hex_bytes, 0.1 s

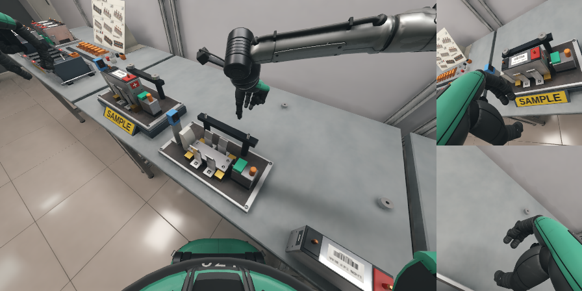R 86 305 385, 1 100 -2, 57 1 82, 46, tips 15 16 125, 24 77 125, 6 77 126, -10 40 62, -21 39 57. L -436 161 358, 0 100 0, -17 -1 -98, 36, tips 15 -21 124, 24 -72 125, 7 -72 126, -10 -40 66, -22 -39 59. Base. Head 0 45. Camera 434, 0 79 61, 100 0 0

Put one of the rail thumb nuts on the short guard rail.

7AB91D85080080080084B8008008008008008008008008008008008008008008008008008008008008009E4800800800800800800800800800800800800800800800800800800800800
